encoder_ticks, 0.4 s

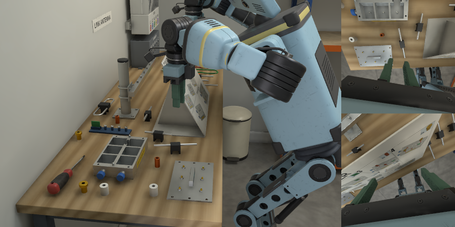R joints 144 4 -78 92 -64 101 -87, 379 52 1134, 0 0 -100, 0 -100 0, 110. L joints 86 117 -35 130 -62 100 -155, 252 464 1070, 0 -1 -100, 4 -100 1, 26. Torso joints 389. Base. Camera -149 1353 1468, 40 -82 -41, -90 -43 -1
3682,2097,1155,3093,1322,3202,1056,110,3029,3379,1649,3527,1347,3181,282,26,389,0,0,2048

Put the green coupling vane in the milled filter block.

3681,2097,1155,3093,1322,3202,1056,110,2933,3233,1646,3400,1209,3165,297,26,389,0,0,2048
